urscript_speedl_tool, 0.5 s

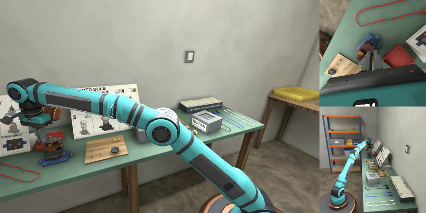R -515 399 550, 0 100 0, -98 0 21, 7. Camera 521, 1 39 92, 100 -2 0

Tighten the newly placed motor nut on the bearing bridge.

speedl(in_tool([0.000, 0.001, 0.000, -0.01, 0.00, 0.00]), a=5)
rq_move(255)
